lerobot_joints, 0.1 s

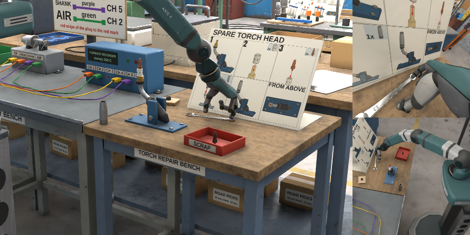R joints 44 90 46 16 32, 583 -468 29, 16 28 -95, 34 -92 -22, 48, tips 15 4 124, 15 89 125, 6 44 74. Torso joints 835. Base. Camera -1125 -1064 582, 87 38 -30, 40 -91 1
{"j1.pos": 44.3, "j2.pos": 90.5, "j3.pos": 46.0, "j4.pos": 15.7, "j5.pos": 31.7, "grip.pos": 50, "thumb_x.pos": 15.2, "thumb_y.pos": 4.0, "thumb_z.pos": 124.3, "index_x.pos": 15.0, "index_y.pos": 89.5, "index_z.pos": 125.4, "middle_x.pos": 6.4, "middle_y.pos": 43.6, "middle_z.pos": 73.9, "t1.pos": 835.1, "forward.pos": 0.0, "left.pos": 0.0, "turn_left.pos": 0.0}

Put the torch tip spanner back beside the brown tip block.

{"j1.pos": 41.7, "j2.pos": 87.8, "j3.pos": 51.9, "j4.pos": 13.3, "j5.pos": 30.0, "grip.pos": 49, "thumb_x.pos": 15.1, "thumb_y.pos": 4.1, "thumb_z.pos": 124.3, "index_x.pos": 15.1, "index_y.pos": 89.6, "index_z.pos": 125.0, "middle_x.pos": 6.4, "middle_y.pos": 43.6, "middle_z.pos": 73.9, "t1.pos": 835.1, "forward.pos": 0.1, "left.pos": 0.0, "turn_left.pos": 0.0}
